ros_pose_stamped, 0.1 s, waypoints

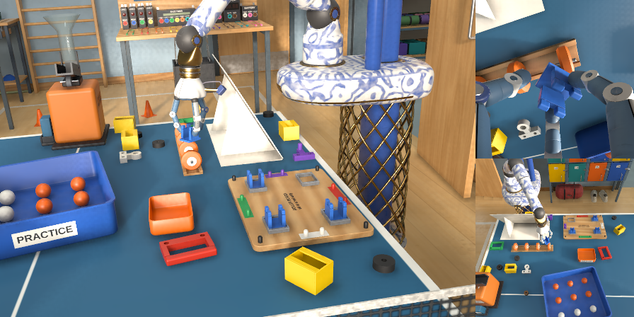R 556 298 125, 7 5 -100, 71 70 9, 46, tips 0 -39 147, 25 12 149, -25 11 149. Base. Camera 620 1656 566, -13 -92 -37, -99 16 -5
pose: {position: {x: 0.5557, y: 0.2984, z: 0.1251}, orientation: {x: 0.388, y: 0.920, z: 0.039, w: 0.022}}
gripper: {position: 0.0463}
thumb: {thumb_x: 0.0000, thumb_y: -0.0386, thumb_z: 0.1467}
index: {index_x: 0.0254, index_y: 0.0115, index_z: 0.1487}
middle: {middle_x: -0.0248, middle_y: 0.0105, middle_z: 0.1485}
base: {forward: 0.0000, left: 0.0000, turn_left: 0.000}

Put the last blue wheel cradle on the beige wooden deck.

pose: {position: {x: 0.5264, y: 0.3437, z: 0.1235}, orientation: {x: 0.327, y: 0.944, z: 0.044, w: 0.027}}
gripper: {position: 0.0316}
thumb: {thumb_x: 0.0000, thumb_y: -0.0393, thumb_z: 0.1467}
index: {index_x: 0.0135, index_y: 0.0102, index_z: 0.1456}
middle: {middle_x: -0.0138, middle_y: 0.0095, middle_z: 0.1454}
base: {forward: 0.0000, left: -0.0001, turn_left: 0.000}
